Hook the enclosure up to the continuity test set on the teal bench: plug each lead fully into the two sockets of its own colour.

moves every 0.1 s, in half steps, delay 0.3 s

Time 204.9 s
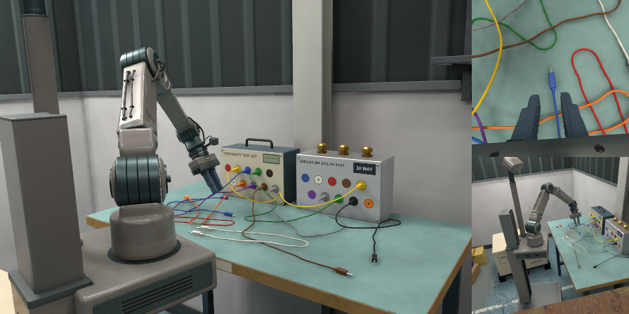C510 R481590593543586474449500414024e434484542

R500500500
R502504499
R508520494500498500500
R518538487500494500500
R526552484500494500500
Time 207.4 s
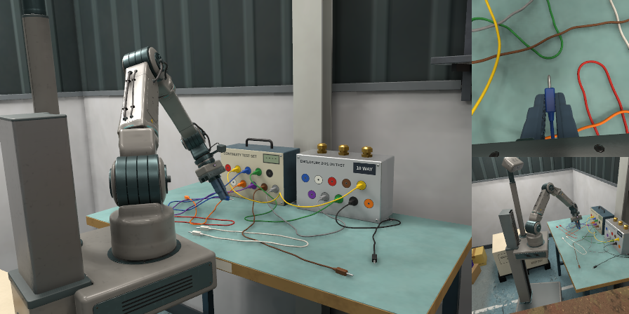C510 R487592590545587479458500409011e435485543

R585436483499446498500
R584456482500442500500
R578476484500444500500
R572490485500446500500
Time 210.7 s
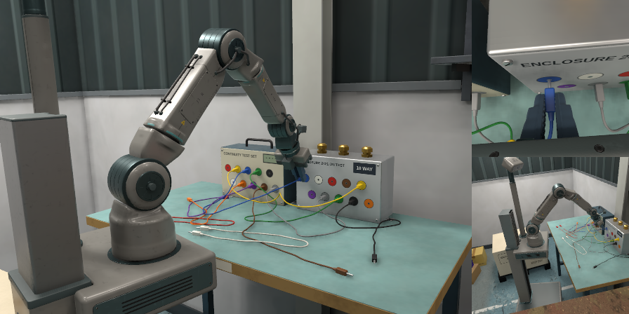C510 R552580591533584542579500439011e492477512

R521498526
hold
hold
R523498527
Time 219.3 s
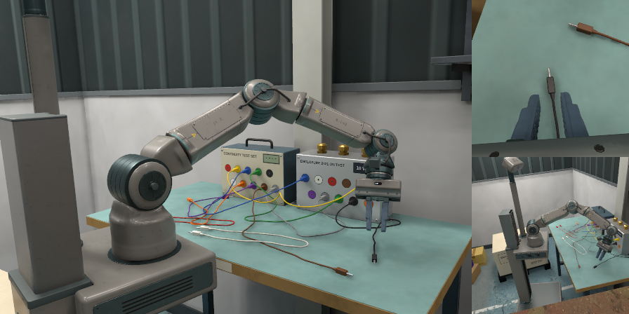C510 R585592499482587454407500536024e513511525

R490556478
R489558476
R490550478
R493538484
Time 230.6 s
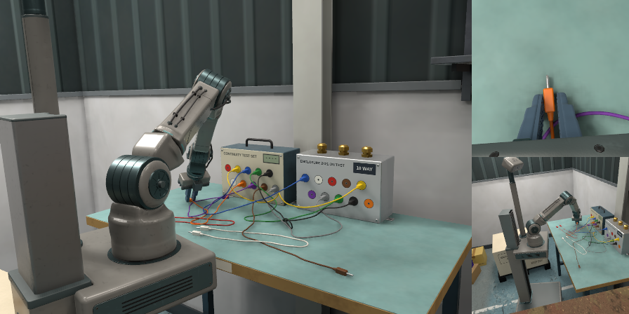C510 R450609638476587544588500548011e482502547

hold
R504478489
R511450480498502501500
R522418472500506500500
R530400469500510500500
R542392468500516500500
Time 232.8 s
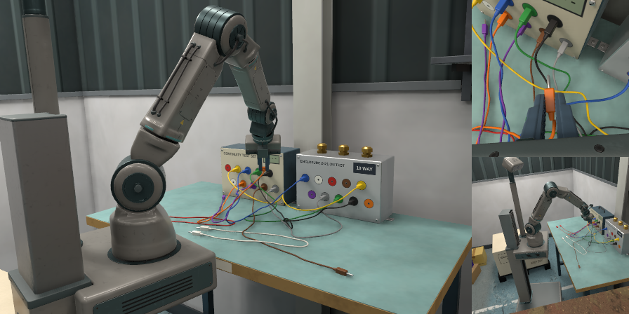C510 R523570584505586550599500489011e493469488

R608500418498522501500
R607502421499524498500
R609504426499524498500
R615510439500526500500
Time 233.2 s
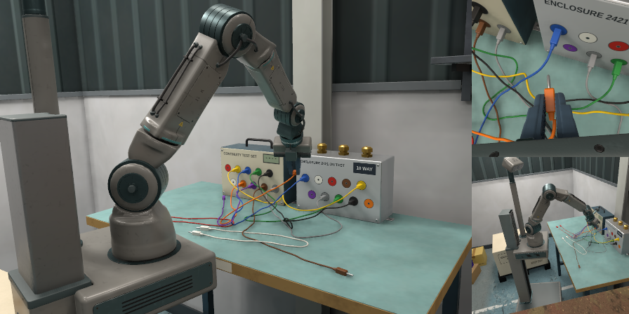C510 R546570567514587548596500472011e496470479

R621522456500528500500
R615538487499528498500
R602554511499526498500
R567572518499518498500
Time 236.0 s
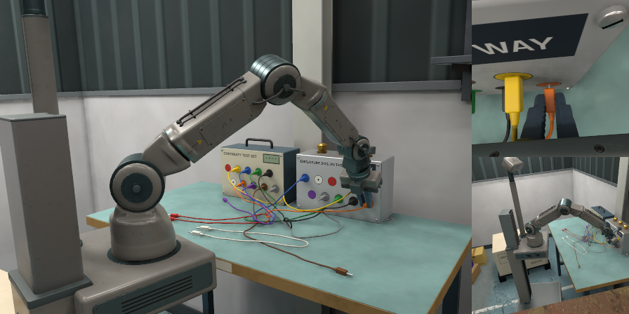C510 R597594558530587539579500438011e522497489

hold
R506498508
R500498500
R498498496
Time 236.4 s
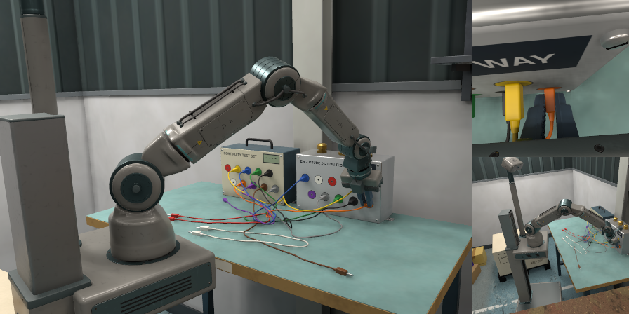C510 R598594559530588538579500438011e522498491

hold
hold
R498498501500498500510
R500498500500498500509
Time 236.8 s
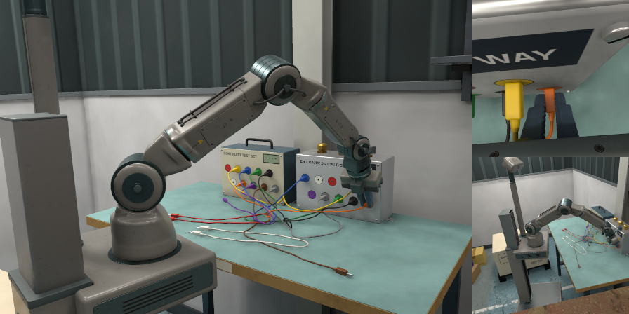C510 R598595559531587539579500438011e521497490

hold
R499498503
hold
hold
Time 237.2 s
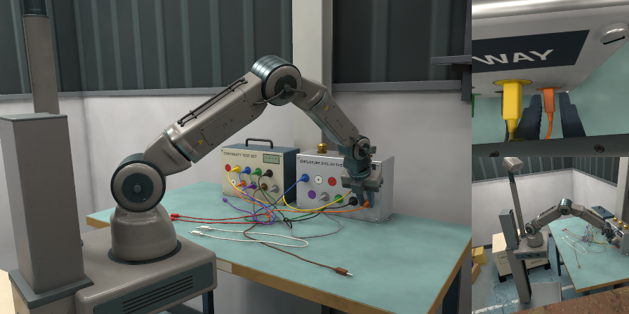C510 R598594558531587539579500439020e522497490

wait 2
R489476490
R481452478500504500504
R473434464500512500500
R466430458500520500500
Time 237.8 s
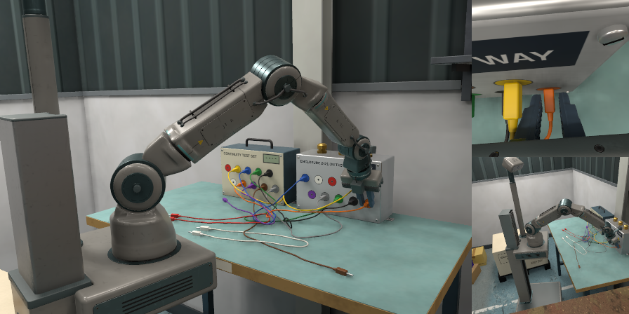C510 R598594558531587539579500439020e522497489

R467440451500530500500
R466456445500538500500
R460472432498548501500
R450480419498556501500
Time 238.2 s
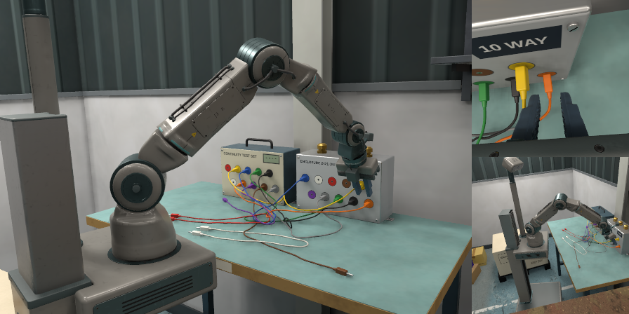C510 R593582551534587537574500432024e513485486

R445486413498558501500
R446492410498560501500
R446496410500562500500
R444498411499560498500
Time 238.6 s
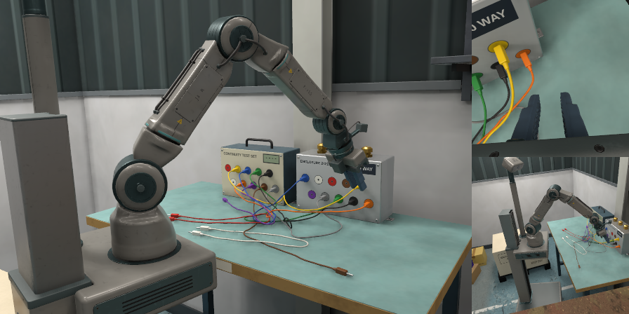C510 R584575537545587523546500411024e496472491

R442500408498560501500e441488540
R443502409498562501500e451492538
R442508410498562501500e458498539
R441514413498560501500e468506541
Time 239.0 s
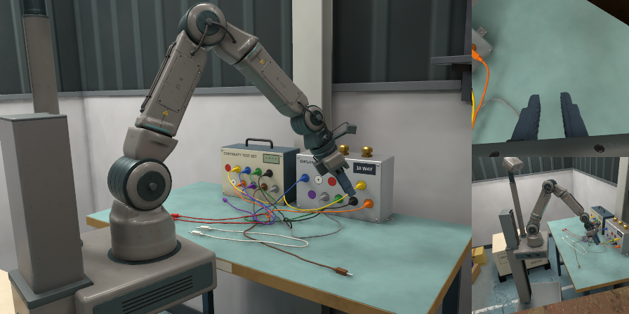C510 R572573517551586502502501400024e479465500

R446524419496556502500e485514544
R453536427497550499500
R464550440497540499500
R474560453498530501500
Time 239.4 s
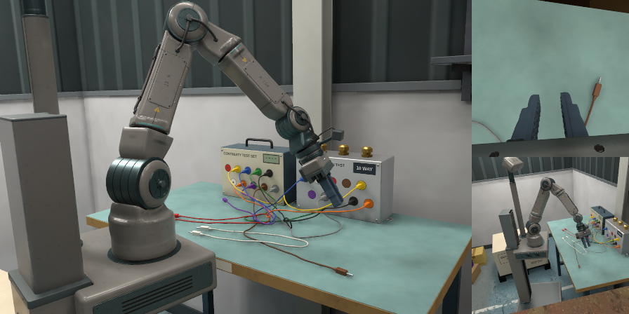C510 R560575497545587480457501410024e469464507

R489560466499520503500
R500550476500512500500
R502528486
hold
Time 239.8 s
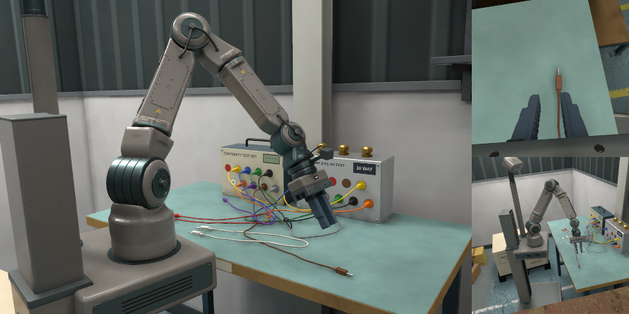C510 R552585484537586466431500427024e473470517

hold
R500500500
R500504500
R505522498
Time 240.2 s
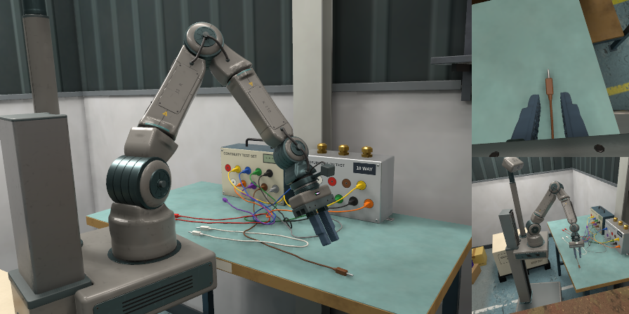C510 R552592480535586464428500431024e479474520

R510540493
R515554489
R516558486
R514552487
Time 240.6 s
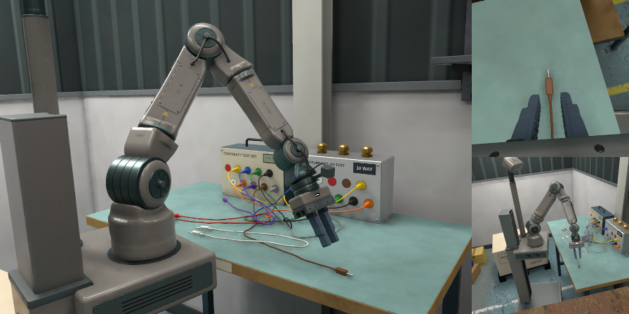C510 R552594480535586464428500431024e480475521

R510540489501500502500
R506520493
hold
R502500499500500500477
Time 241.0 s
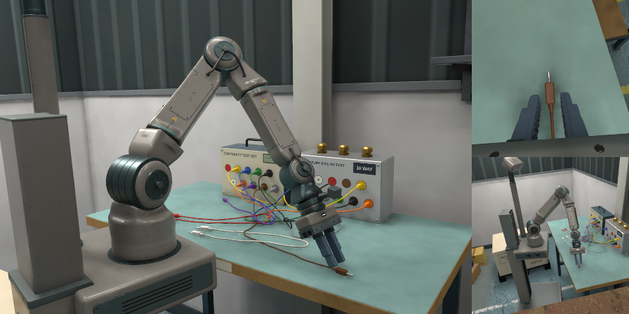C510 R556606477535586464428500431024e491484524

hold
R500500500
hold
hold
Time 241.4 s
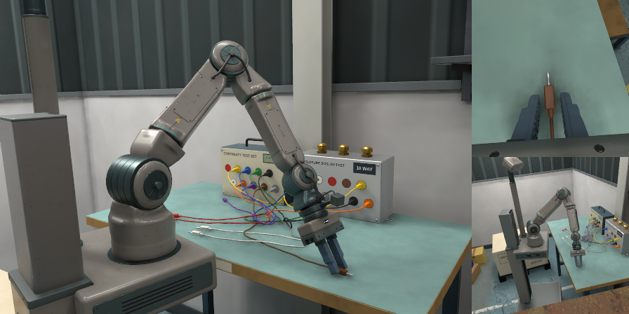C510 R556608476534587464428500431022e494486523

hold
R493476508
R488450517500498500500
R488426527499494498500
R496412535499488498500
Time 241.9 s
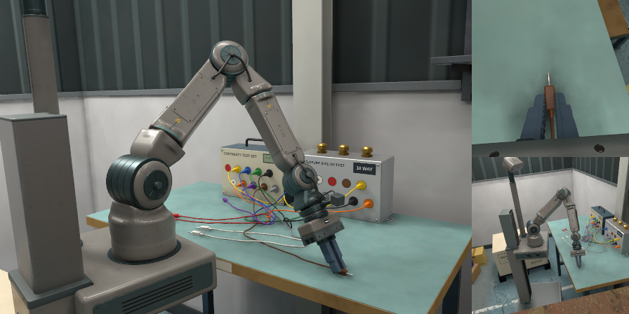C510 R556608477534587464428500431011e494486523

R508402547500476500500
R518398558500464500500
R525410570500456500500
R529428583500448500500
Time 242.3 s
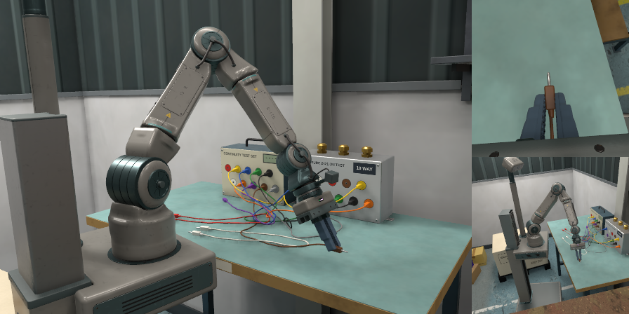C510 R554594482537586465431500427011e480475521

R532450589498444501500
R531470592500444500500
R530486594500442500500
R529494592502442499500
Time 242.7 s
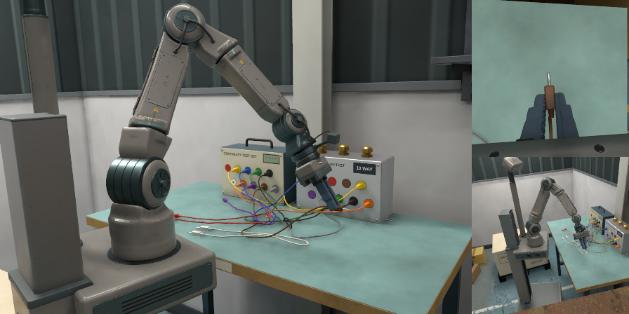C510 R559574497546587479458500409011e468464508

R527500593503444501500
R525500594501444502500
R525502594501442502500
R525502594503442501500
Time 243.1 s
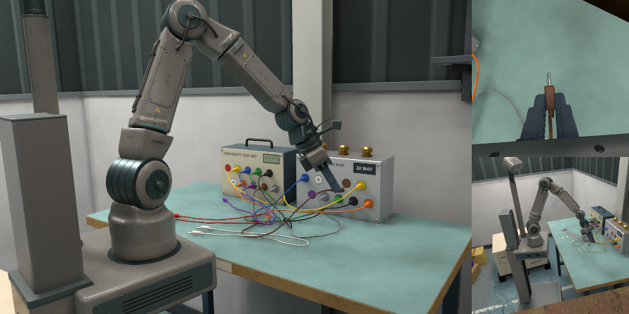C510 R565570518550586500501499400011e471462500

R527502593503444501500
R527502593502444499500
R527502582502452499500
R524506568503464501500
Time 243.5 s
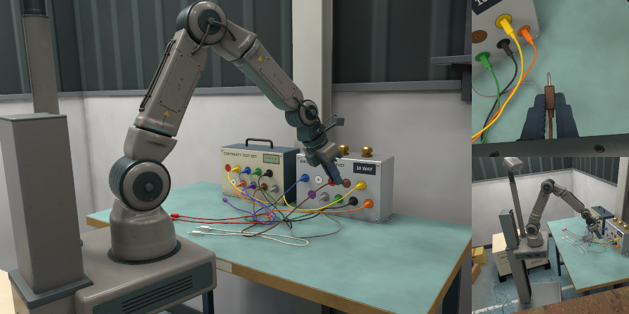C510 R570570538545587520543499410011e482465494

R522526558503470501500
R521544552500476500500
R515548533500486500500
R506540513
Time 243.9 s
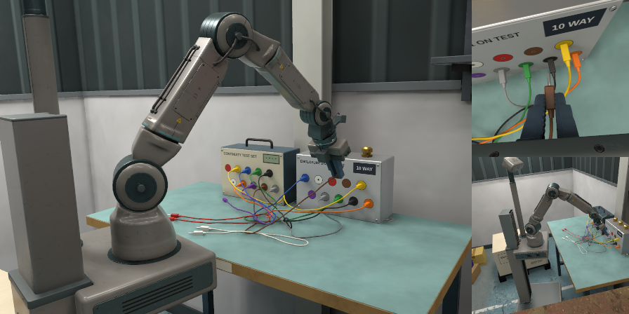C510 R575570556535587535572499430011e496472491

R501522502
hold
R500502500
hold
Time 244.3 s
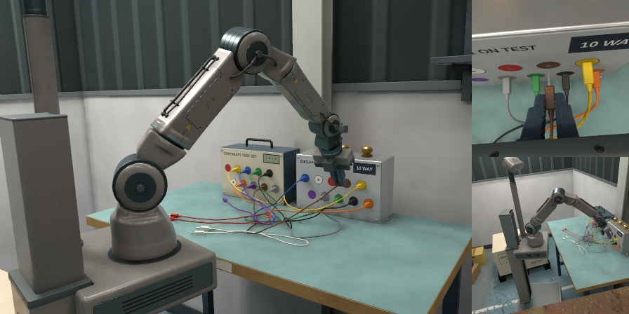C510 R578579564531587539579500439011e506480493

hold
R503496503
R508494507
R509500511
R510506513
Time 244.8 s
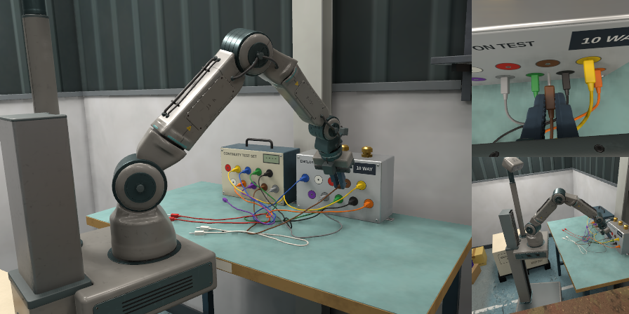C510 R578581564531587539579500439011e506480493

R510504513
R509500511
R508500507
hold
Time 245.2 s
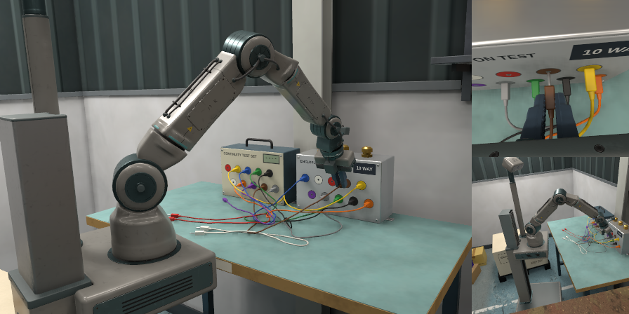C510 R580581566531587539579500439011e507482495

hold
hold
R509500509
R515500518
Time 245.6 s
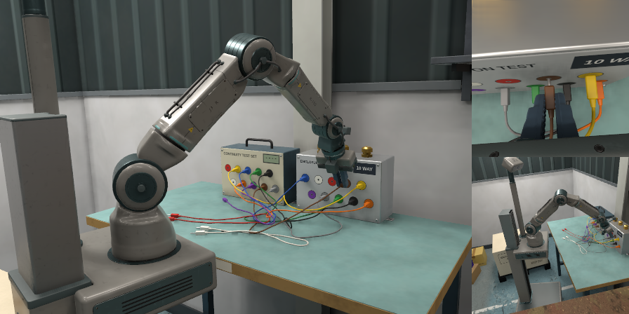C510 R581581568530587539579500439011e508483496

R516500521
R518500520
R515500518
hold
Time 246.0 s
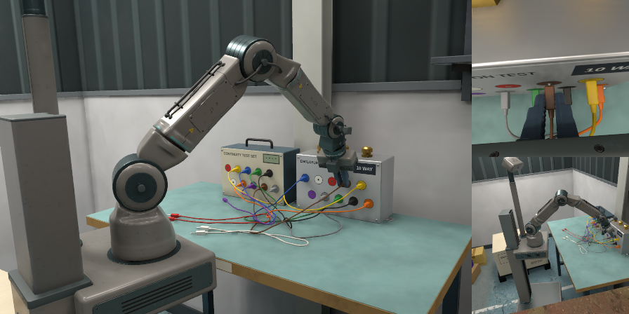C510 R583580569530587539579500439011e509484497

hold
R506500508
R499498498
R497498497
R498498496
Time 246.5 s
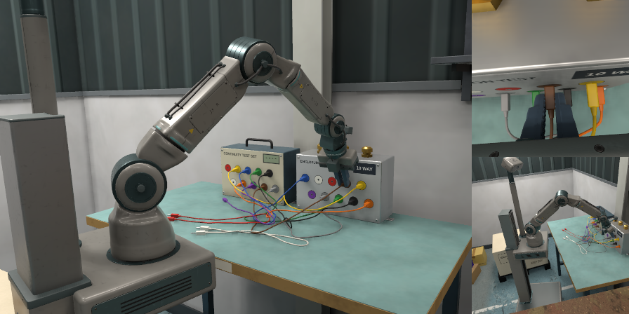C510 R583580570529588538579500439011e509485498

R499498498502500499500
hold
hold
R498498501500500500510
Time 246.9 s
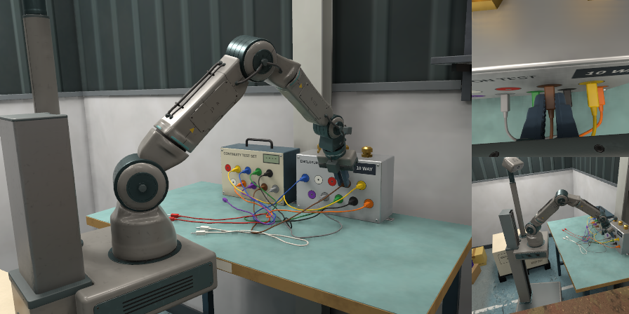C510 R583581570531587539579500439011e508484498

R500498500500500500509
R500498500
hold
hold
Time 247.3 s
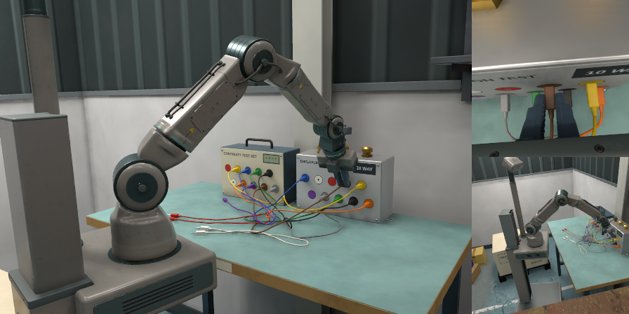C510 R583580570531587539579500439021e508484497

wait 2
R491476489
R476452480500498500516
R454450481500496500500
R437466496500492500500
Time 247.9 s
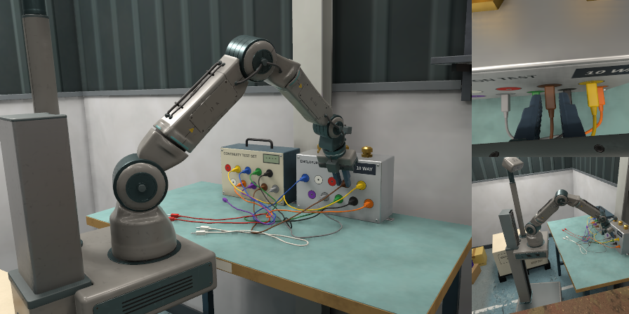C510 R583580570531587539579500439020e508484497

R423482515500490500500
R415494534500488500500
R402500556500486500500
R393502569498484501500
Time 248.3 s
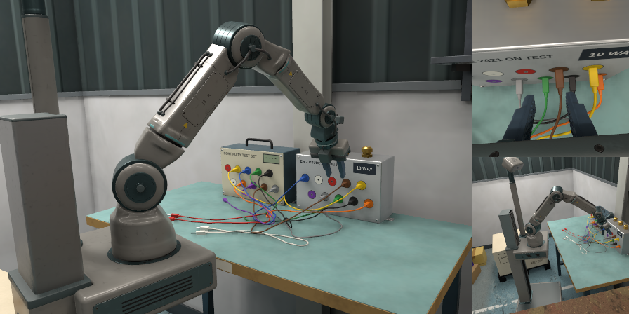C510 R574571566530586540581500441036e501475492

R389500575498486501500
R391498578501486502500
R392500578501486502500
R392500578500486500500
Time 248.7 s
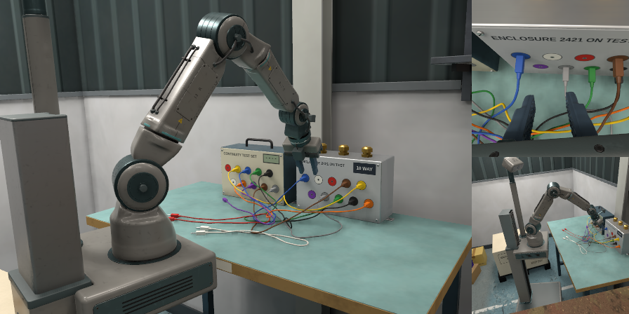C510 R552571577526587543586499450036e491470496

R391502578500486500500
R391502578500486500500
R394502577500486500500
R392508578500486500500
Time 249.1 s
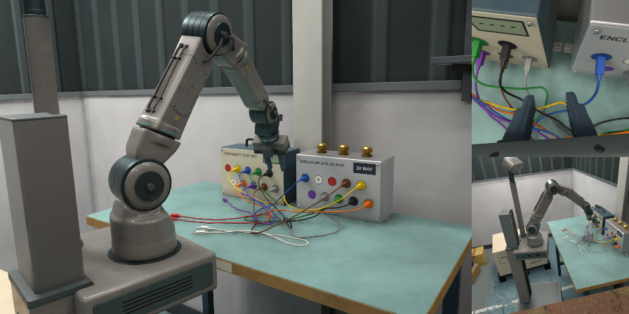C510 R528571593521587546591500459036e482468505

R393522575500484500500
R400540570500484500500
R419568559500486500500
R440588547500488500500
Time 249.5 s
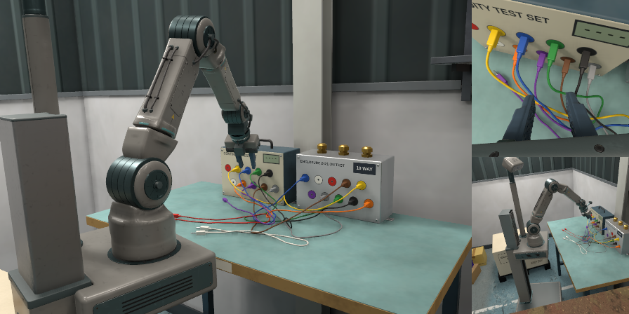C510 R504571610516587547595499469036e472469515

R465582534
R486560522
R496530511503498501500
hold
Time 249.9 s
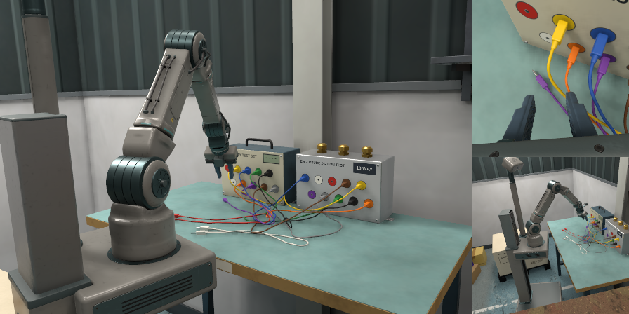C510 R485585623511587548598499479036e467476530

R502500499500500500500
hold
hold
hold
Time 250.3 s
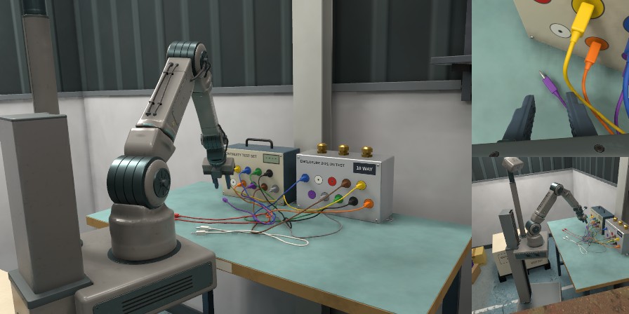C510 R484593626510586549598500481036e467481536

R500502500500500500495
R501520508500498500500
R506538517
R510554526498496501500
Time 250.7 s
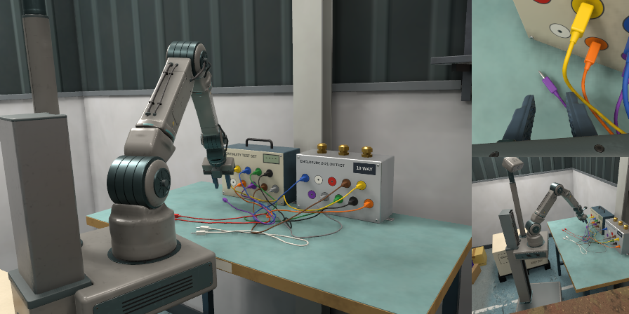C510 R484593626510586549598500481036e467481536

R507556530500496500500
R504550524
R503538516
R501520508
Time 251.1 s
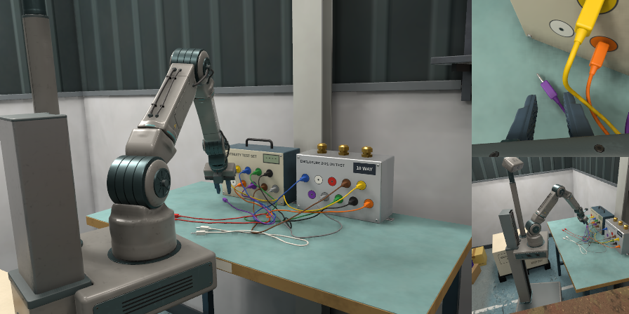C510 R484601629509587549598500483031e469487541

R500500500
hold
hold
hold
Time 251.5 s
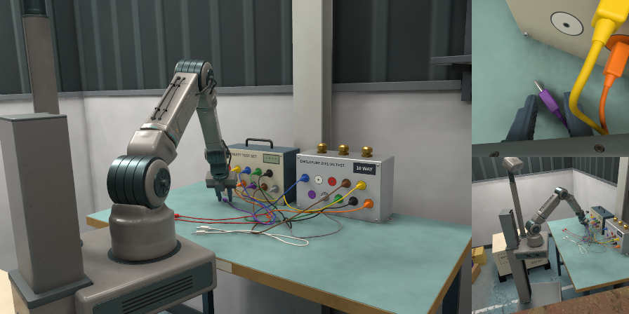C510 R485608633509587549599499483031e470493545

hold
R502500499500500500469
hold
hold
R500500500499500503500
